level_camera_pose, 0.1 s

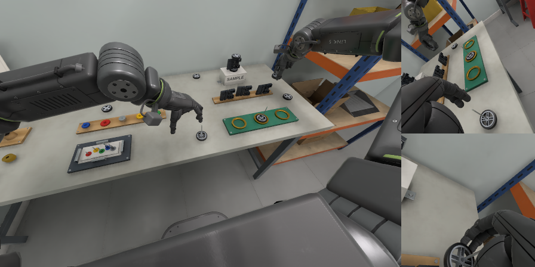R 352 324 586, 0 100 0, 27 0 96, 37, tips 13 12 105, 20 62 105, 5 62 105, -9 36 47, -18 35 43. L -41 293 256, 0 100 0, -83 0 -56, 75, tips 12 5 105, 20 -83 106, 5 -83 105, -8 -34 55, -18 -33 50. Base. Camera 1222, 0 80 60, 100 0 0
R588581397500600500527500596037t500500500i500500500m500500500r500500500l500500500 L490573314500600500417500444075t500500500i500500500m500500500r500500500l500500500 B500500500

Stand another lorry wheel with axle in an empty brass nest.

R588582387500600500524500597022t502512498i499494499m500495498l501499501 L494577319500600500421500439075i500501500m500501500l500500499
